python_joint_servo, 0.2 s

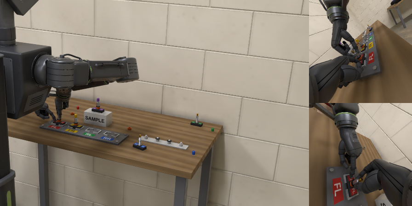R joints 85 26 -111 122 36 -57 74, 402 32 917, 0 0 -100, 74 67 0, 3, tips 11 28 105, 15 49 106, 5 38 58, -8 35 52, -18 34 47. L joints 73 62 -111 124 46 -16 18, 389 106 876, 9 -20 -97, -42 88 -23, 0, tips 28 -66 79, 24 -92 102, 4 -34 54, -8 -32 50, -18 -32 46. Torso joints 761. Base. Camera -1048 -973 1567, 89 33 -31, 37 -93 5
right.servo_j([1.487, 0.454, -1.938, 2.136, 0.635, -0.996, 1.285])
right.gripper.move(0.003)
right.move_thumb(0.011, 0.028, 0.105)
right.move_index(0.015, 0.049, 0.106)
right.move_middle(0.005, 0.038, 0.058)
right.move_ring(-0.008, 0.035, 0.052)
right.move_little(-0.018, 0.034, 0.047)
left.servo_j([1.270, 1.075, -1.943, 2.158, 0.805, -0.282, 0.307])
left.gripper.move(0.000)
left.move_thumb(0.028, -0.066, 0.079)
left.move_index(0.024, -0.092, 0.102)
left.move_middle(0.004, -0.034, 0.054)
left.move_ring(-0.008, -0.032, 0.050)
left.move_little(-0.018, -0.032, 0.046)
torso.move(0.761)
base.move(0.000, 0.000, 0.000)

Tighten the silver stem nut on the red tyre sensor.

right.servo_j([1.488, 0.454, -1.938, 2.135, 0.636, -0.996, 1.285])
right.gripper.move(0.000)
right.move_thumb(0.013, 0.028, 0.105)
right.move_index(0.013, 0.049, 0.106)
right.move_middle(0.005, 0.038, 0.057)
right.move_little(-0.017, 0.034, 0.046)
left.servo_j([1.271, 1.070, -1.946, 2.155, 0.806, -0.294, 0.307])
left.move_index(0.024, -0.085, 0.104)
left.move_ring(-0.008, -0.031, 0.050)
